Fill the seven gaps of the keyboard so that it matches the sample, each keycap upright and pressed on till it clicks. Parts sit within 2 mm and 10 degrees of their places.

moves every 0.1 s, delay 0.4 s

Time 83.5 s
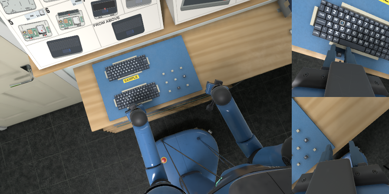C580 R582807318508590542598500480045e619772229 L478828291482592534588500547026e513772195

hold
hold
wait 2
L500495500
L499489501500499500500
L497489503500492500500
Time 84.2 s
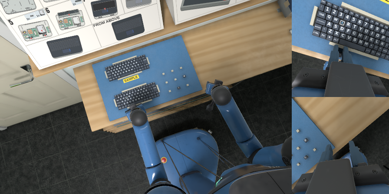C580 R582807319508590542598500480045e619772229 L478828291482593533588500547013e513772196

L494492506500483500500
L492494509500475501500
L490496512500469501500
L490498512500466500500
L490498512500466500500
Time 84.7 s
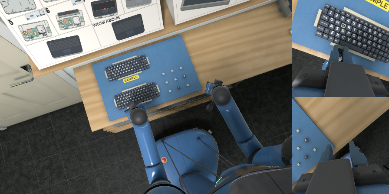C580 R581807319508590542598500480045e619772229 L477824292478593531581500558013e512772198

L489499512500466501500
L490500511500465501500
L491500511500465501500
L492501511500467501500
L493502510501471500500
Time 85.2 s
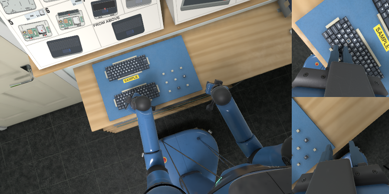C580 R582807319508590542598500480045e619772229 L471823299463592512532501595013e508772214

L494503508501477500500
L496504506500485500500
L498504504500491500500
L499502501
L500500500500499500500
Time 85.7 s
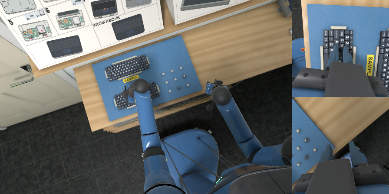C580 R582807319508590542598500480045e619772229 L466824304461592490475500597013e505768232

hold
hold
hold
hold
L498500499
L497501498
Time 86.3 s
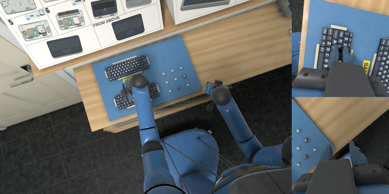C580 R582807319508590542598500480045e619772229 L466825306462592486467501594013e504767236

L498502498
L500503499
L501503500
L500503500501500500510
L500502500501500500506
L500501500
hold
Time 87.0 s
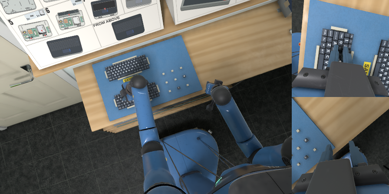C580 R582807319508590542598500480045e619772229 L465826305462592486467501594013e504767235

hold
hold
hold
hold
L500499500
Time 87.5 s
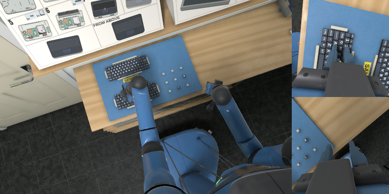C580 R582807319508590542598500480045e619772229 L465826305462592487467500594019e504767235

L500497500500500500481
L500497500
L500498500
hold
hold
hold
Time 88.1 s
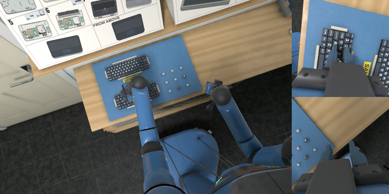C580 R582807319508590542598500480045e619772229 L465826305462592487467500594018e504767235

hold
L500502500
L500505500
L500506500
L500508500
L500508500
hold
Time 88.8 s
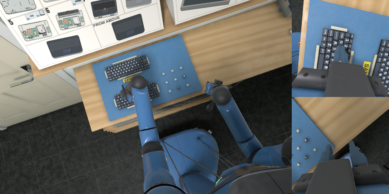C580 R582807319508590542598500480045e619772229 L465826305462592487467500594000e504767235

hold
L500498500
L499488500500501499540
L497476500500503500540
L494467497500507500540
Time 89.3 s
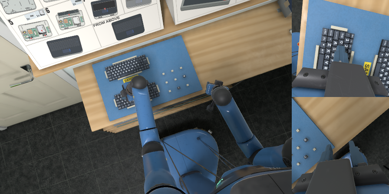C580 R582807318508590542598500480045e619771229 L465827305462591487467500594000e504767235

L487457495500515500540
L480450493500523500540
L478457492500525501534
L480469493500522501500
L485482495499516500500
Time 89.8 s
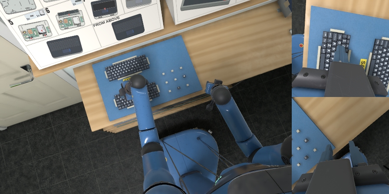C580 R582807319508590542598500480045e619772229 L463815305462592490475500597003e504768232

L490490497499510500500
L495496499
L499499500500501501500
hold
hold
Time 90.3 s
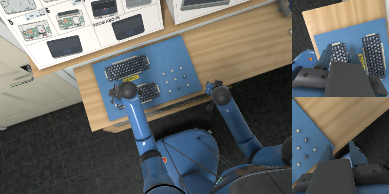C580 R581807319508590542598500480045e619772229 L453797301461592505513500599045e502769227

hold
hold
hold
hold
hold
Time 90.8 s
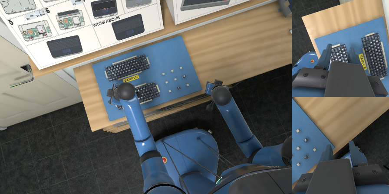C580 R582807319508590542598500480045e619772229 L453797301460592506516500599045e502769226

hold
hold
hold
hold
hold
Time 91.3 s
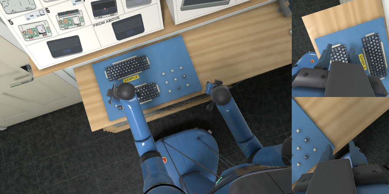C580 R582807319508590542598500480045e619772229 L453797301460592506515500599045e502769226

hold
hold
hold
hold
hold
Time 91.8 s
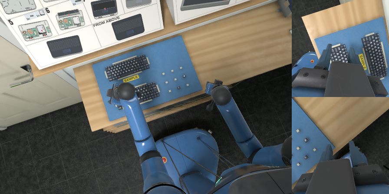C580 R582807319508590542598500480045e619772229 L453797301460592506515500599045e502769226

done
